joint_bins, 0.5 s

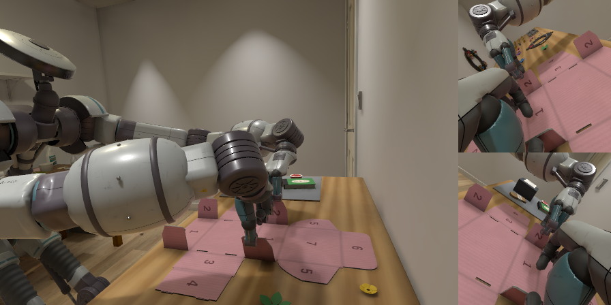R joints 106 34 -66 63 115 -74 -67, 886 -133 69, 2 22 -98, 3 98 22, 24, tips 24 26 133, 25 87 136, 9 54 93. L joints 105 27 -63 60 112 -76 -66, 888 61 59, 0 -22 -97, 3 97 -22, 22, tips 24 -28 134, 25 -87 135, 9 -54 93. Torso joints 364. Base. Camera 1033 -727 351, -32 93 -16, 95 32 -6

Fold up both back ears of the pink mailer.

118 126 139 125 150 135 115 30 128 135 125 129 121 128 128 128 128 115 127 143 128 144 137 118 36 128 128 128 129 135 128 128 128 128 128 128 128 128
